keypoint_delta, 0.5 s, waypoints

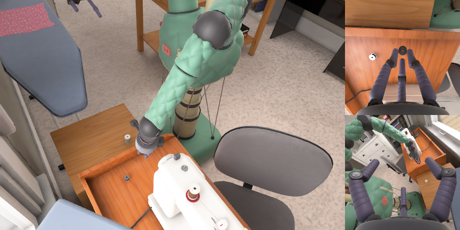R -263 424 869, 56 27 -79, -82 0 -58, 102. L -56 858 528, -13 97 19, 44 -12 89, 23. Camera 1629, 6 76 65, 100 -7 0

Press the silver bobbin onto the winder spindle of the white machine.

R500500500500500500500500500 L527323475495502491504500507
